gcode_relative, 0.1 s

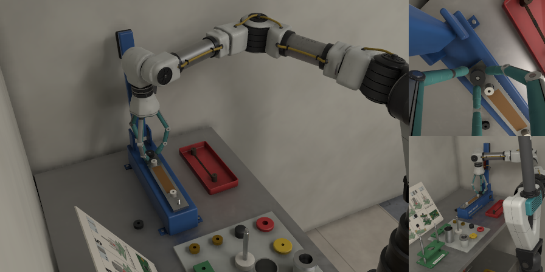R 610 -503 98, 0 0 -100, -39 92 0, 34, tips 0 -23 199, 20 12 199, -20 12 199. Base. Camera 916 564 918, -34 -75 -57, -91 42 -1

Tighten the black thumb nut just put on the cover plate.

G91 G1 X0.0 Y0.0 Z0.0 A0.0 B0.0 C0.0 S33.4
M100 (index) -1.0 0.1 0.0
